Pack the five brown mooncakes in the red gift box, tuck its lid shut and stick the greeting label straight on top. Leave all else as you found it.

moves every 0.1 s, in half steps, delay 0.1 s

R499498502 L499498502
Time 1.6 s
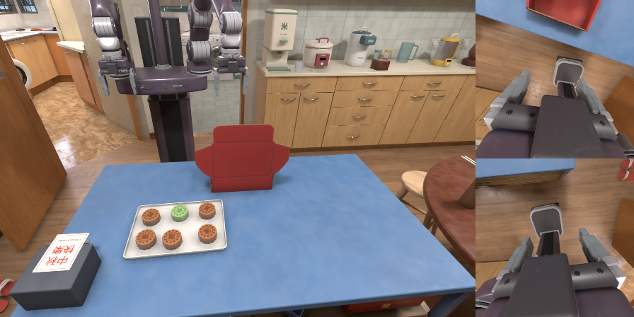C534 R385582485500600499402500479094e367476531 L495577471500600501402500480094e471485526

B502502499
B506509498
B513518496
B520527494
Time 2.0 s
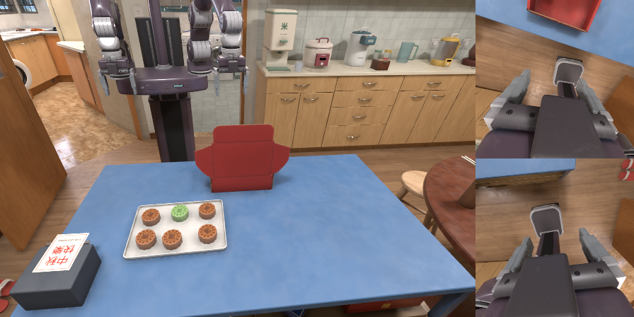C534 R387582484500600499402500480094e371476529 L497577469500600501402501480094e475485524

B526534492
B530541491
B535547490
B538551489
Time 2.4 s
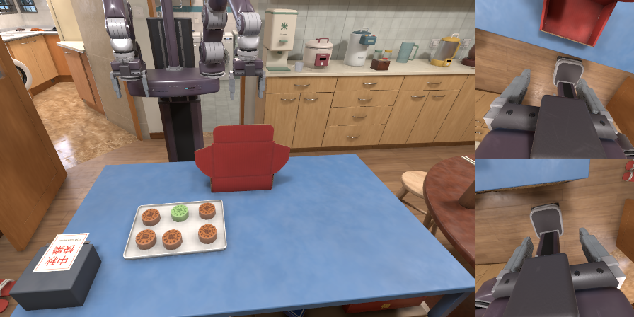C534 R405582475500600499402500483094e389476521 L514577457500600501401500483094e492485513

B540554488
B541555487
B541554487
B540554487
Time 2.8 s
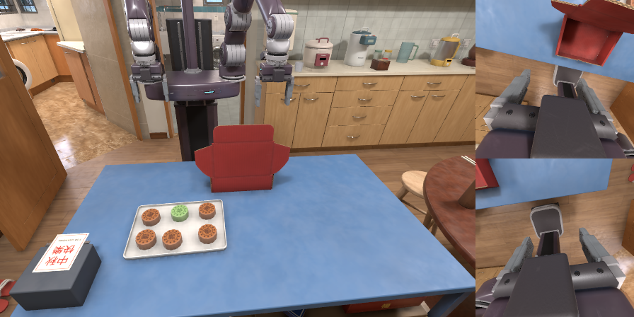C534 R427582462500600499401500486094e413476510 L536578441500600501401500486094e516485498

B538551488
B533545490
B530540491
B524532493
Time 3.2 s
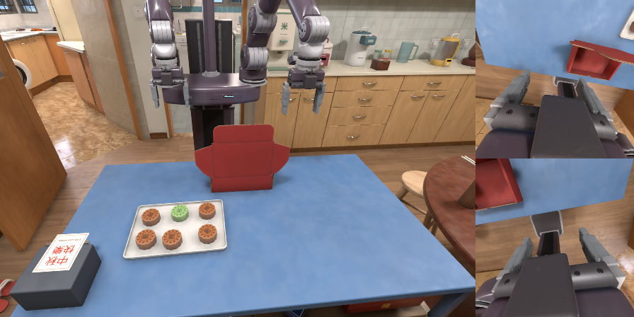C534 R447582451499600499401499489094e433475499 L555578426500600501401500490094e536485484

B518524495
B511516496
B505508498
hold
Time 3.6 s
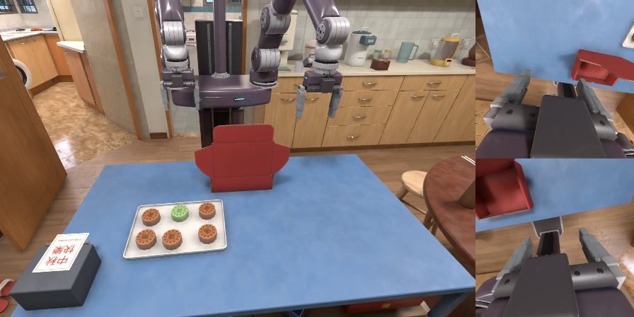C534 R453582447500600499400500491094e441475495 L561578421500600501400500491094e543485479

hold
hold
hold
hold
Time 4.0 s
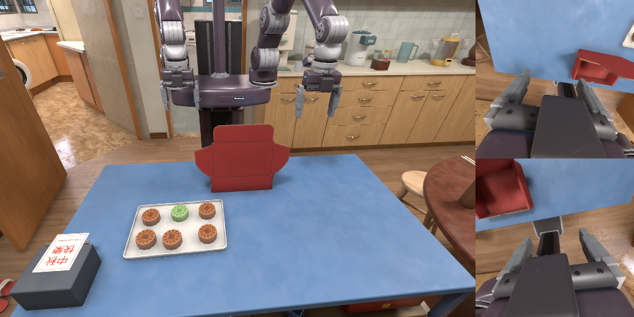C534 R453582447500600499400500490094e441476495 L560577421500600501400500491094e543485479

hold
hold
hold
R494508488 L488512521492504497500
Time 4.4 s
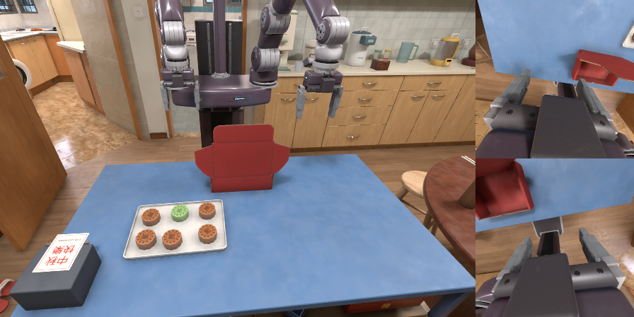C534 R453582447500600499400500490094e441475495 L561577421500600501400500491094e543485479

R491518470498500499496 L477528543485508496500
R489528453497500500500 L463540563478514493500
R484532442496500499497 L459546572473516492500
R483536434496500499500 L463550573472518491500
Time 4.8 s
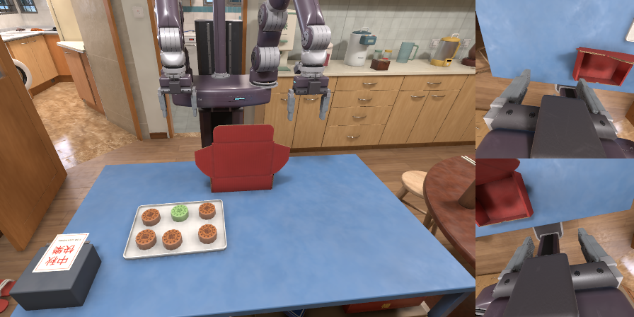C534 R451587438500600498400500490087e442479485 L554586432504599486400504499094e539480490

R483540431494500501497 L479552562471518488500
R483540431494500501500 L519554528476520481500
R483538434 L559552493482522478500
R485538432494500501500 L579552470484522478500
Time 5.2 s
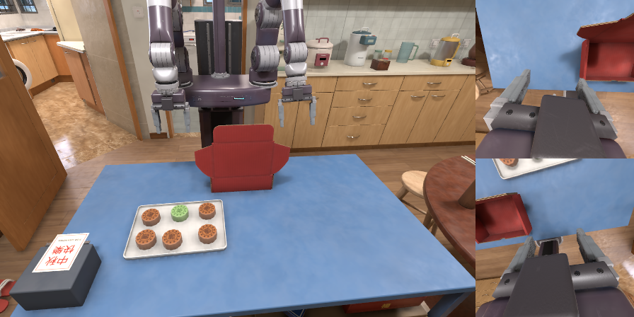C534 R447595423500600496400500490084e442486470 L557597439512594468402517513094e540483492

R485538432494500501495 L586550465484522478496
R484534436493500499500e497524468 L571530472484522488500e541540476
R484532439e493538451 L546504477486522502500e529506479
R485536438496500499497 L527492478486522512490
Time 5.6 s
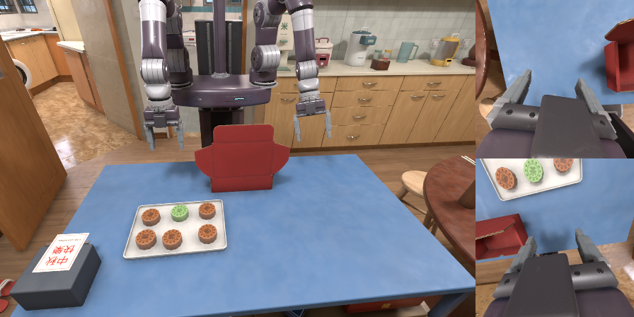C534 R444603409501600493400500490079e441494459 L570604433512589456407525526090e547492489

R484538436496500499500 L515486481485524519500
R482538432494500501497 L507482485486526522491
R481538430494500501500 L504480485486526522500
R481538430493500499497 L503478487486526525490
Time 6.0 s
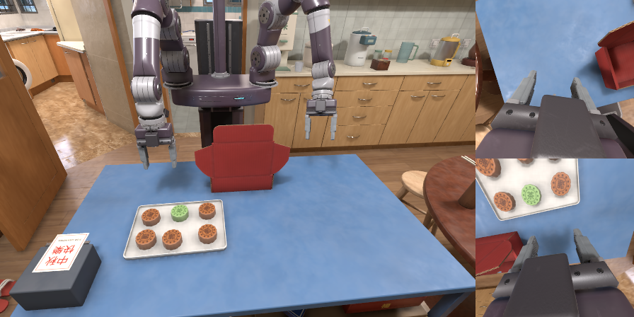C534 R441611395501600491400500490073e439504449 L572601429490584447410515540071e558491486

R483540431 L501478488486526525500
R483540431496500499500 L503478490484526523491
R483538431494500501500 L504478488484526523500
R484534439493500499496 L503478490487524520494
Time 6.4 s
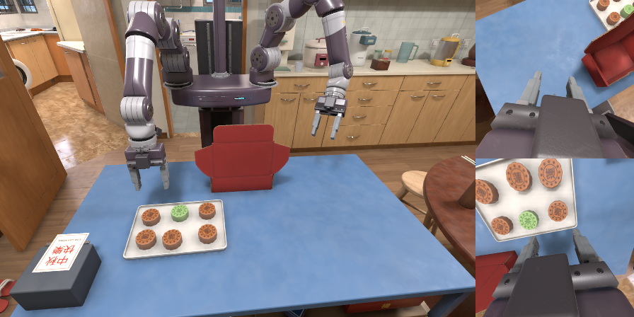C534 R437620380501599489400500490070e437518440 L573597426465574443417504556052e567494485

R487526452 L502482494489520517500
R492516468 L500486497492514514500
R495506486
R497500498
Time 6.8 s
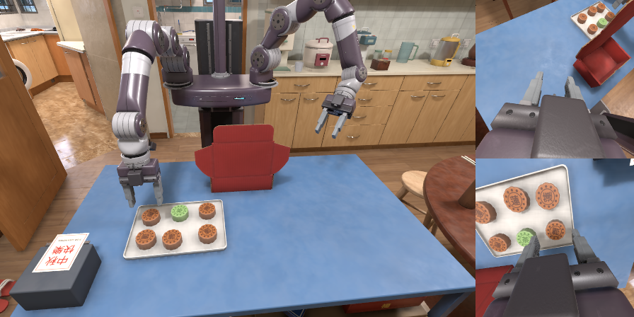C534 R436624373501599487400500490066e436525436 L573595425452567443423499564046e572497484

hold
hold
hold
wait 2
R498496503 L497496500
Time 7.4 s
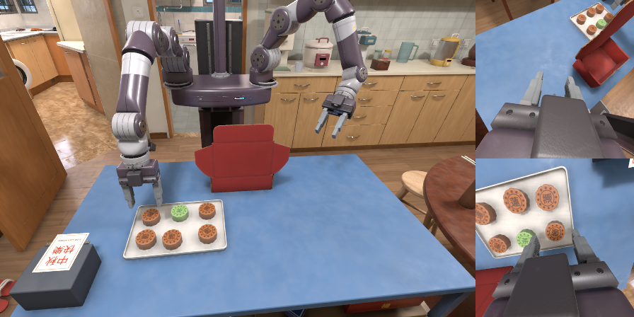C534 R436624373501599486400500490066e436525436 L573595425452567443423499564046e572497484

hold
hold
hold
R501518506
R501538508
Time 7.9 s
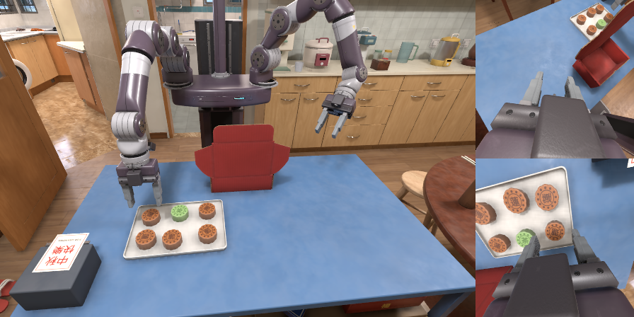C534 R435624373501599486400500490066e436526436 L573594424452567443423500564046e572497484

R500548510500502500500
R499546507 L498498503
R499542504
R499536502
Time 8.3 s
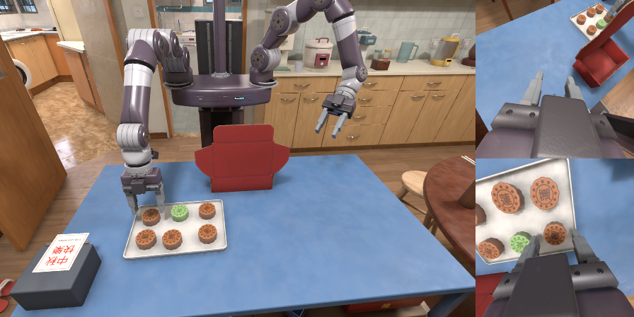C534 R436634374501599487400500491066e436533434 L573594424452567443423499564046e572497484

R499522502
hold
hold
R499498504498500499497
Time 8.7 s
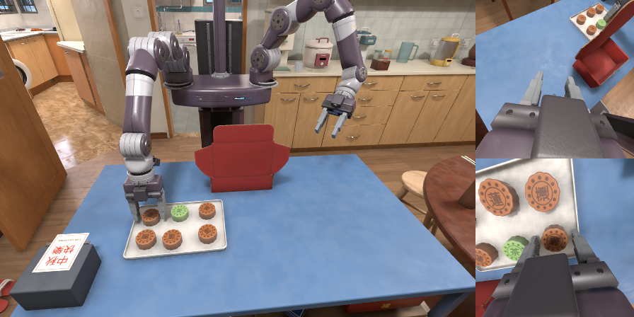C534 R436638374501599487400500491066e436535434 L573594424452567443423500564046e572497484

hold
R499498502500500500497
hold
R499498502500500500497
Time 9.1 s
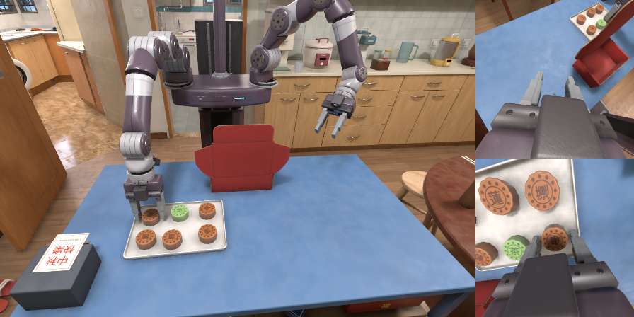C534 R436638374502599486400500491060e436535434 L573594425452567443423500564046e572497484

hold
R499498502500500500497
hold
R499498502500500500497
